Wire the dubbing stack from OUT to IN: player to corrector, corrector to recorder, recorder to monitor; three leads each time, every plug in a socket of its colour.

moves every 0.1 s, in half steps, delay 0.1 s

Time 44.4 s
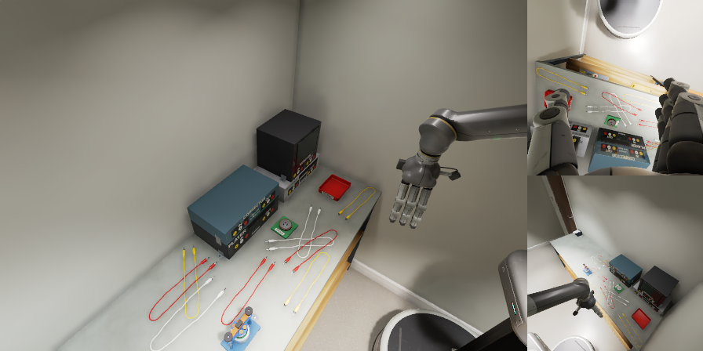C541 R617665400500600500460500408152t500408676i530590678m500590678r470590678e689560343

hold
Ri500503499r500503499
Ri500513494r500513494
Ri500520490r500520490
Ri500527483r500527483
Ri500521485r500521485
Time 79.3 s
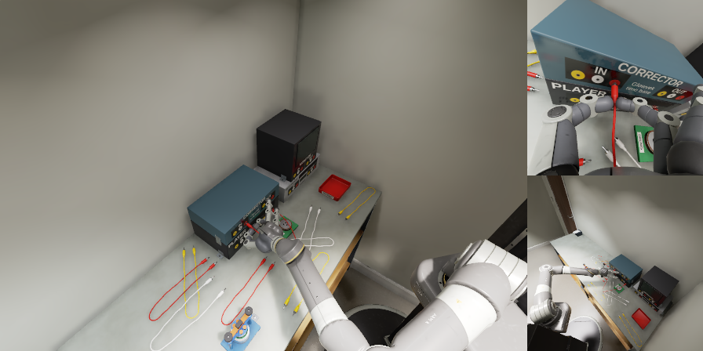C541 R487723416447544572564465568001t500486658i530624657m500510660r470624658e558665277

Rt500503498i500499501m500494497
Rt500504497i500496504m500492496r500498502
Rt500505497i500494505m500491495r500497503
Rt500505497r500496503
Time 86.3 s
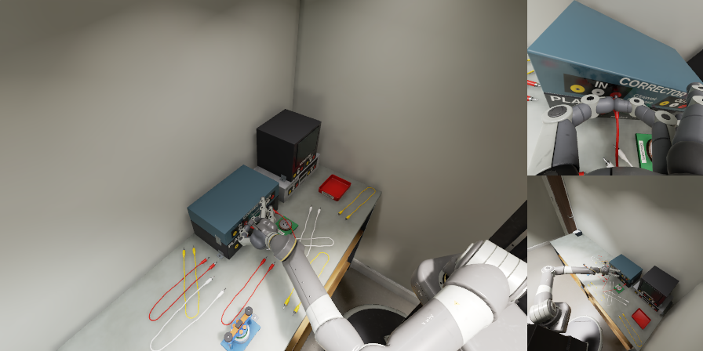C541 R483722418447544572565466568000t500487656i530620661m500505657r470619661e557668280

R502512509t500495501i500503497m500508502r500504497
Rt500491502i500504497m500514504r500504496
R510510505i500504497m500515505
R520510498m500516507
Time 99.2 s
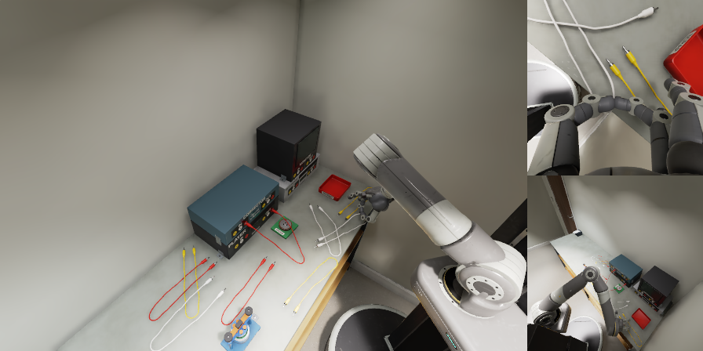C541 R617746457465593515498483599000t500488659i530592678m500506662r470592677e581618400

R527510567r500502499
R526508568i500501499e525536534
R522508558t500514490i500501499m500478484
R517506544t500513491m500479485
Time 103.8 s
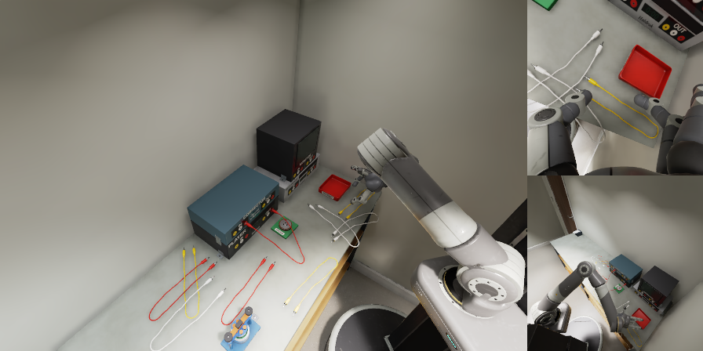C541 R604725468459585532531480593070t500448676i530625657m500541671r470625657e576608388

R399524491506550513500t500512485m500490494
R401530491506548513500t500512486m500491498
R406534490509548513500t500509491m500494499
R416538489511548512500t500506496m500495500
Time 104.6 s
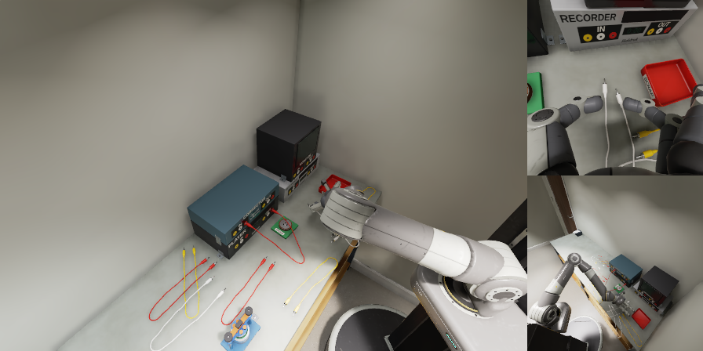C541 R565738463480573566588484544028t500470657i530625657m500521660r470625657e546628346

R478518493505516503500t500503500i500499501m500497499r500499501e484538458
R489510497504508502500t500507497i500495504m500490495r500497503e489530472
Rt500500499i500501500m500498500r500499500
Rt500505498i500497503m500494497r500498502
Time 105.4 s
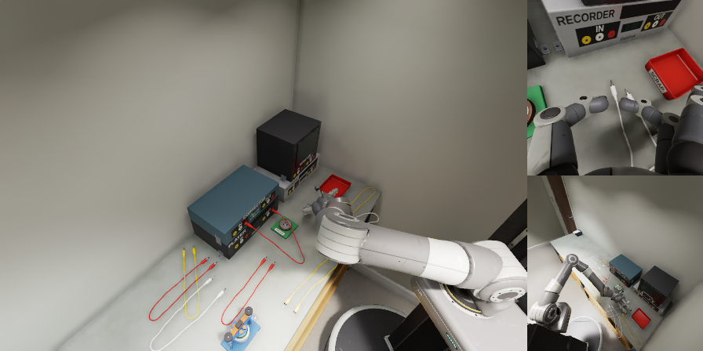C541 R561742463486570570593485534018t500477658i530624658m500519660r470622659e544634341

R496542528
R497546530499498499500
R499540523
R501530516
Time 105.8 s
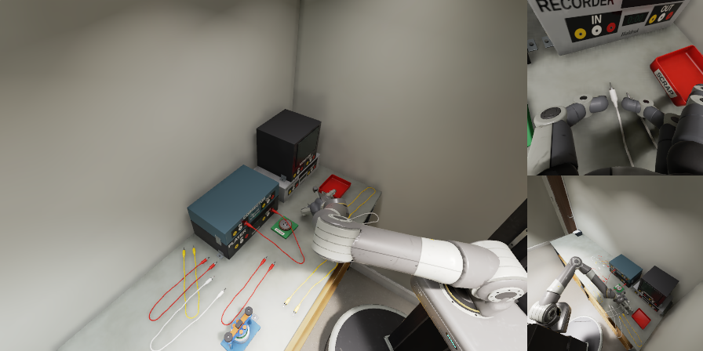C541 R560750468486570570593484534020t500477658i530624658m500520660r470622659e543642346

R500516506
hold
hold
Rt500505500m500495500r500503498
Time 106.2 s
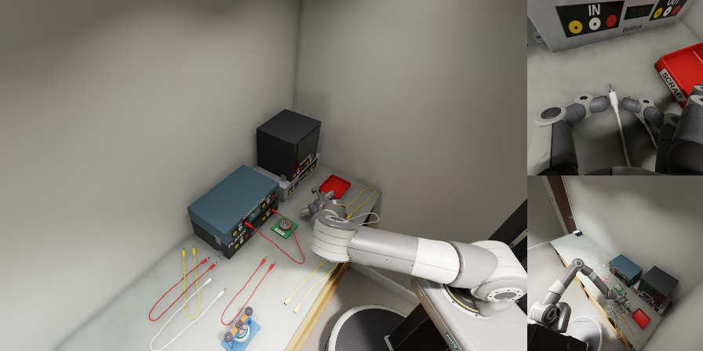C541 R560754470485570570593485535019t500478658i530624658m500520660r470622659e543645348

hold
Rm500495500
Rt500503501m500495500
Rt500503501m500495500
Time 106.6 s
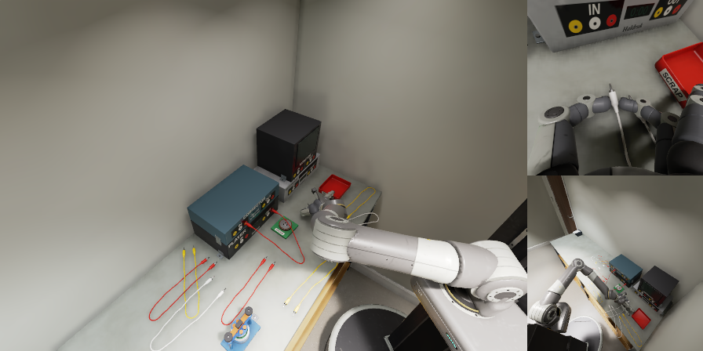C541 R560754470485570570593485535010t500482657i530624658m500515660r470624657e543646348

Rt500503500m500495500
Rt500502498m500494497r500499501
Rt500510493i500497502m500482488r500494505
Rt500517488i500493506m500472478r500493506
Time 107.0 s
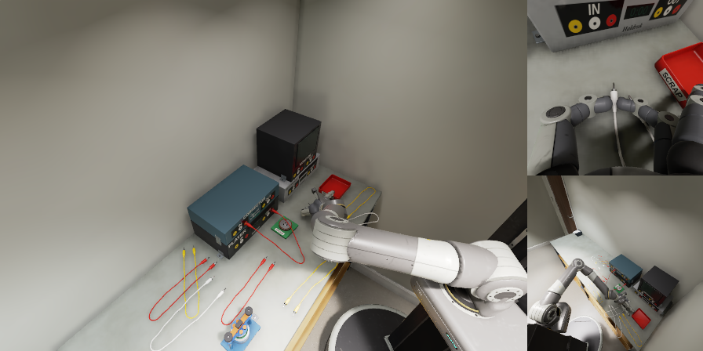C541 R560754470486570570592485535005t500484657i530624658m500512660r470624657e543646348

Rt500520486i500491507m500469475r500492506
Rt500522485i500493505m500467474r500492506
Ri500495504r500492506
Ri500498501r500492505
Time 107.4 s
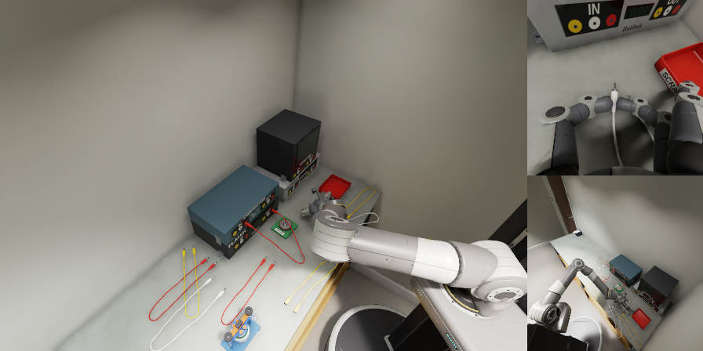C541 R560754470486570570592484535004t500484658i530609669m500512660r470616664e543646348

Rm500466474r500492505
Rr500492505
Ri500495503m500466473r500492505
Ri500493504r500492505
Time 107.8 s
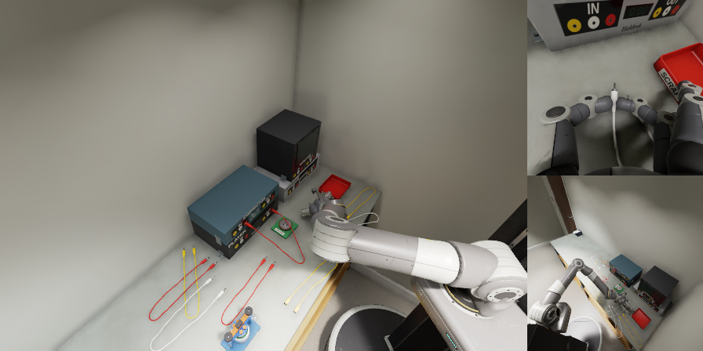C541 R561754470487570570592483535004t500484658i530608670m500512661r470612666e543646348

R496500498
R493480498501498501500
R489452497i500496502r500492505
R472422493506492498500m500467473r500492505e507434478
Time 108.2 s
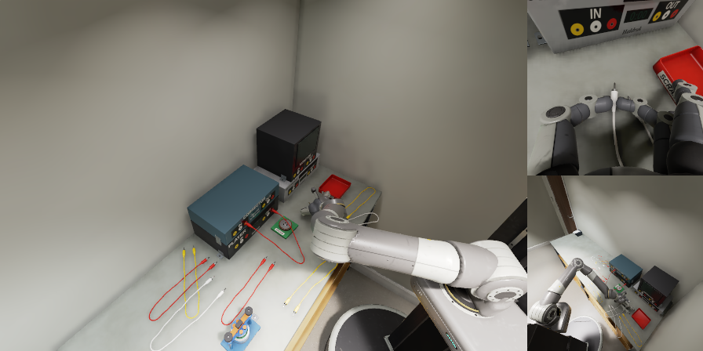C541 R559750470486570570592483535004t500484658i530601674m500511661r470605671e543642346

R451402484509484492500t500519487i500495502m500471478r500492504e508426455
R435400478511480488500t500516490i500495502m500475483r500491504
R425404473511482488500t500517489m500474481r500492504
R421408466509488492500t500519487i500497501m500471478
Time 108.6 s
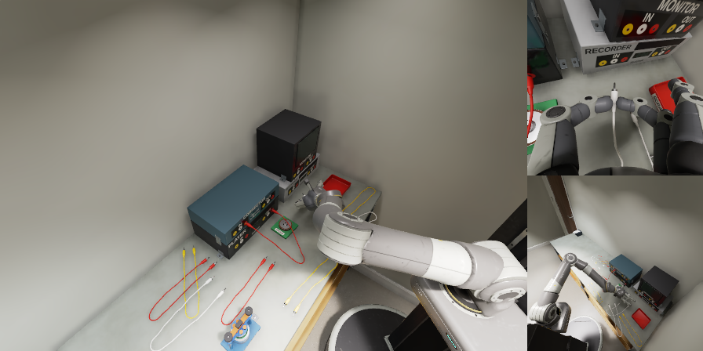C541 R546728466481566573585473546004t500484658i530596676m500511661r470595676e546627334

R420410456504494496500t500521485m500468474r500498501
R422414449499500501500t500522484i500499500m500466472
R421416444496504504500r500501499
R423446437496500504500
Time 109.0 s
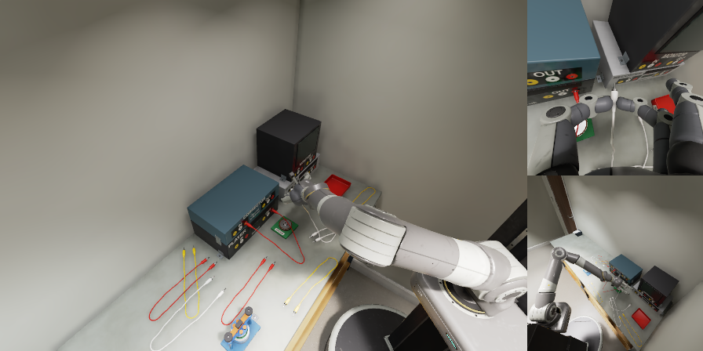C541 R531711456480565573584472547004t500484658i530594677m500511661r470593677e552611327

R426486432497494503500i500501500
R447530443501490501500m500467473
R477564465504486499500t500519487i500498501m500471478r500498501
R500582482504484496500t500516489i500495502m500475482r500495502
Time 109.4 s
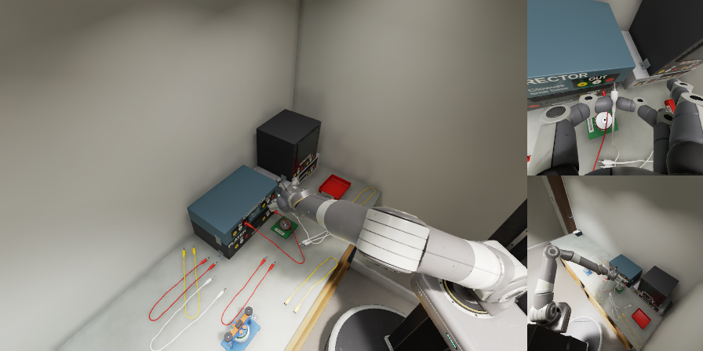C541 R517711443476565572582474551004t500484658i530595676m500512661r470594676e557604319

R503584489506482498500t500512492i500495502m500480487
R502586490506482498500t500511493i500498501m500482488r500498501
R499590493506482498500t500513491i500501499m500479486r500502500e474636467
R493588501506482498500e483630481
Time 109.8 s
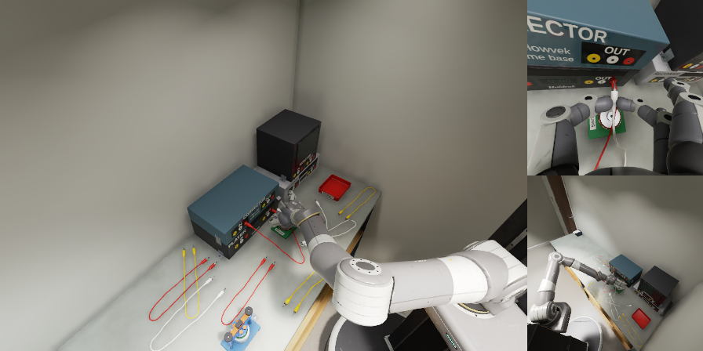C541 R517730441469563571574469560004t500484658i530590678m500511661r470590678e547631308

R485582510506484498500i500502499r500502499e489618494
R478558514504490499500t500515490i500503499m500476483r500501499
R476534516t500517488m500473480r500502499e500564503
R487514512i500501500r500501500e501540499
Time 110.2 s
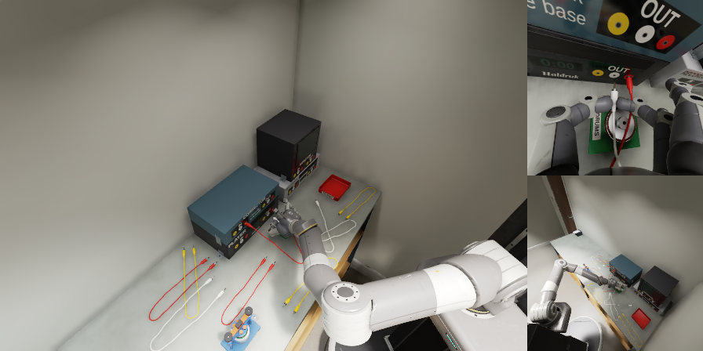C541 R513745444463561570567466566004t500484658i530593677m500511661r470593677e544658307

Rt500515490i500499500m500476483e500512503
R500500500t500513491i500498501m500479486r500498501
Rt500511493m500483489
Ri500501500r500500499
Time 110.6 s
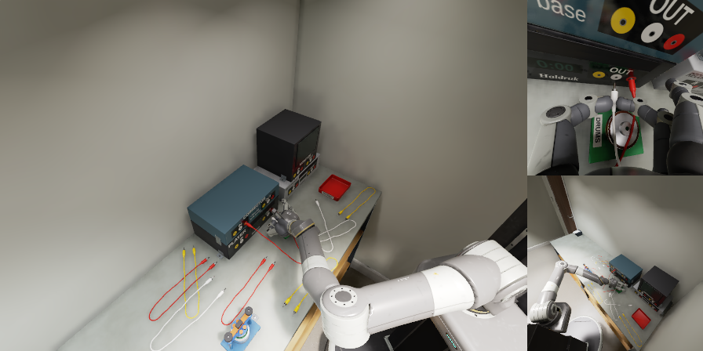C541 R512746444463561570567466566004t500484658i530592677m500511661r470593677e544660307

Rr500501499
hold
hold
R501498501
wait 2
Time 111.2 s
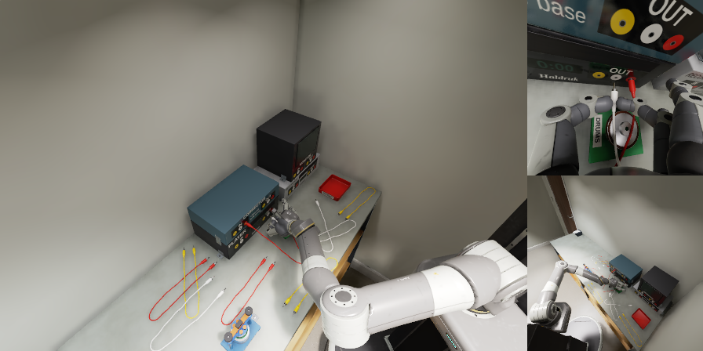C541 R513746444463561570567466566004t500484658i530594677m500511661r470593676e544660307

hold
R500500506495502494500
R497496508491502490500
R494496508t500512493i500501499m500481488r500501500
R493498507t500511493m500483489
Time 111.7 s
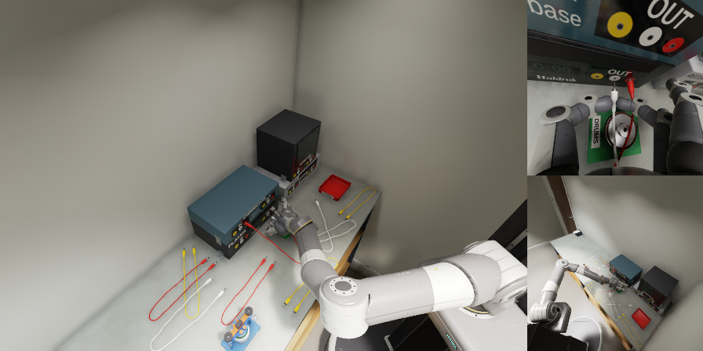C541 R512745445466565568566466566004t500484658i530594677m500511661r470593676e543652312

R491498505
R493498507
R496500504
R494500502
